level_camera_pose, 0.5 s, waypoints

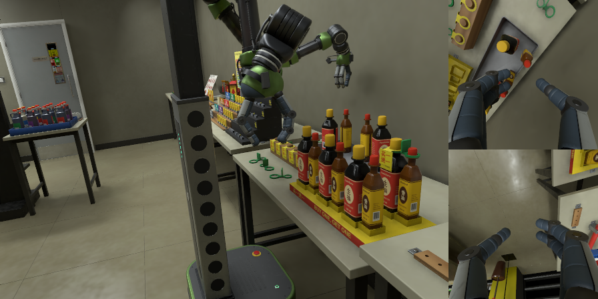R 78 177 652, 3 98 -21, 100 -2 9, 42, tips 0 -30 145, 12 29 147, -12 29 146. L 557 185 1518, -1 100 -1, 71 2 71, 42, tips 0 30 145, 12 -29 147, -12 -29 146. Base. Camera 536, -3 29 96, 99 10 0
R520544413503598479600498509042t500500500i500500500m500500500 L639546629499600499571502571042t500500500i500500500m500500500 B500500500

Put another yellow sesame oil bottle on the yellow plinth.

R520544413503598479600499509042t500501500 L640547630499600498571502571042t500500499 B512501501
